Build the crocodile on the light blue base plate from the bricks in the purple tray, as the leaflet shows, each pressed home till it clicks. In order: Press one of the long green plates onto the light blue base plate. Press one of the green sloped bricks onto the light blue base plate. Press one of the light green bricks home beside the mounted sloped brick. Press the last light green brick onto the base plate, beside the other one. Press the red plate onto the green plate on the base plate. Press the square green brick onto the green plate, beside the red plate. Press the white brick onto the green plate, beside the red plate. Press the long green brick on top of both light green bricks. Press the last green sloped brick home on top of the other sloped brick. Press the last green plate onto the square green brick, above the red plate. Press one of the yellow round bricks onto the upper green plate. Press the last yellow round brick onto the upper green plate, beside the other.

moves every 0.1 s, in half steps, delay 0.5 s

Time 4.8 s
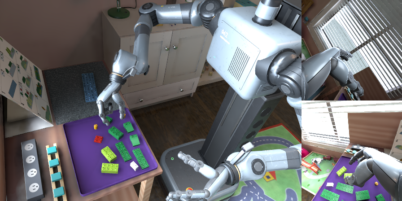C544 R483668392534582453412509453026t517517623i526575625m506544575r487540567e512618517 L533638325404497527527492596096t517513622i529394623m506393625r482393621e667654367

hold
R501500498
hold
hold
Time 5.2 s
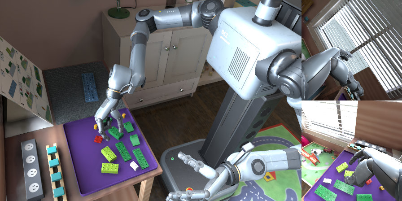C544 R483680387536586464416512446026t517517623i526575625m506544575r487540567e509621505 L533638325404497527527492596096t517513622i529394623m506393625r482393621e667654366

hold
R498502499
R493510496
R486524491498500499500
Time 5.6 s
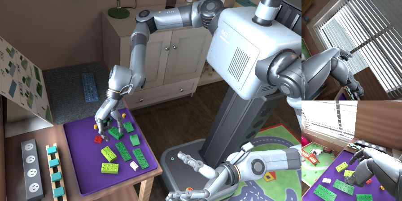C544 R483680387535586463416512447026t517517623i526575625m506544575r487540567e510622506 L533638325404497527527492596096t517513622i529394623m506393625r482393621e667654366

R482540486
R479556487500502500500
R483562488
R488560492498502499500
R495546496
